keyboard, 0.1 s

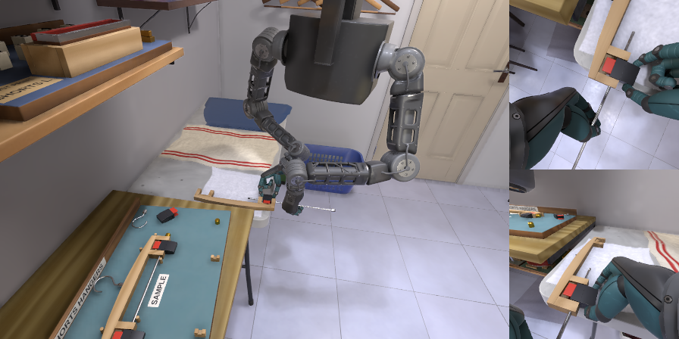R 85 744 912, -8 87 -49, -98 1 18, 19, tips 14 24 124, 15 71 125, 7 44 67, -10 42 60. L 198 752 867, 47 65 59, 44 -76 48, 0, tips 15 -43 124, 21 -54 125, 5 -52 125, -12 -49 122. Base. Camera 1500, 2 56 83, 100 -4 0

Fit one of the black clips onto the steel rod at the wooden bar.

R> x15 L> a7 r1 w1
